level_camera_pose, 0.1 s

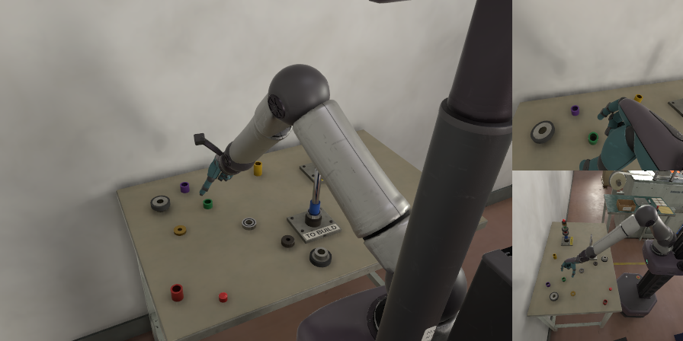R -132 722 987, -51 86 7, 15 1 99, 50, tips 15 2 125, 15 91 126, 6 44 74, -10 40 66, -22 39 59. Camera 1605, 1 57 82, 100 -1 0
R467681497449586507515501599050t500500500i500500500m500500500r500500500l500500500

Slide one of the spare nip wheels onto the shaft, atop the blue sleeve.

R450688500448585505510501600050m500500499r500500499
